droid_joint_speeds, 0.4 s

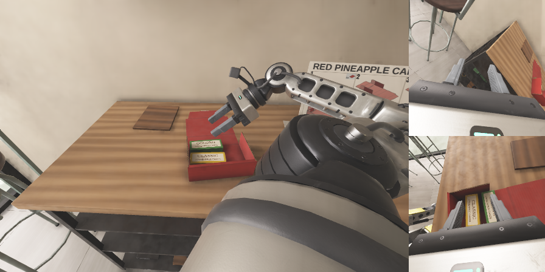R joints 104 133 -97 124 -57 64 -54, 272 -416 989, 60 48 -64, 62 -78 0, 56. L joints 38 54 -22 102 -95 63 7, 540 239 997, 56 -60 -57, -44 -80 41, 50. Torso joints 381. Base. Head -57 39. Camera 86 -72 1265, 42 -65 -63, -84 -54 0

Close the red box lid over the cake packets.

[0.00, -0.11, -0.02, -0.01, -0.01, -0.04, 0.02, 0.49, 0.03, -0.03, -0.02, -0.02, -0.01, 0.01, -0.01, 0.55, 0.000, 0.000, 0.000, -0.073, 0.00, 0.00]
